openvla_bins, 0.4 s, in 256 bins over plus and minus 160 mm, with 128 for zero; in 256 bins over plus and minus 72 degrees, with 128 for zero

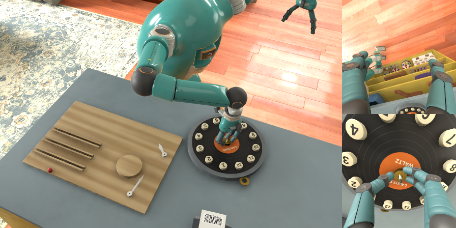R 212 101 1165, 1 66 76, 78 -47 40, 19, tips 0 -18 144, 12 16 145, -12 20 146. L 599 -420 1429, 0 66 76, 68 55 -49, 126, tips 0 75 145, 12 -74 147, -12 -74 146. Base. Camera 986, 0 -66 -75

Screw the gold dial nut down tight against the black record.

128 126 125 128 128 128 42 128 128 128 128 129 128 128 128 128 128 128 128 128 128 128 255 128 128 128 128 128 128 128 128 128 128 128 128
